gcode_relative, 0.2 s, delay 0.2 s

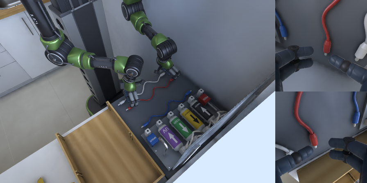R 384 -107 40, 38 -35 -85, 87 -16 46, 25, tips 0 -22 130, 12 21 131, -12 20 131. L 417 188 41, 40 22 -89, -92 9 -39, 25, tips 0 22 130, 12 -20 131, -12 -20 131. Base. Camera 744 -357 808, -42 36 -83, 69 72 -4

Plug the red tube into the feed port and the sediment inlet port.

T1 G91 G1 X-0.6 Y-0.5 Z-0.2 A-0.3 B0.2 C-0.3 S25.4
T2 G91 G1 X-0.3 Y-0.1 Z0.2 A0.0 B0.0 C0.0 S24.8
